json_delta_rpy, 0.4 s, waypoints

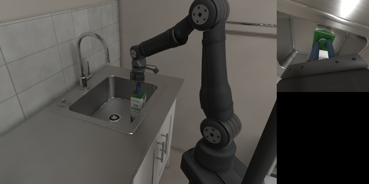R 458 167 239, 0 1 -100, -97 26 0, 26. Camera -414 509 783, 80 -32 -50, -36 -93 0

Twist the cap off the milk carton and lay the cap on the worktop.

{"arm": {"position": {"x": 1.6, "y": 1.1, "z": -0.9}, "rotation": {"roll": -0.4, "pitch": 0.4, "yaw": 51.8}, "grip": 0.00}}
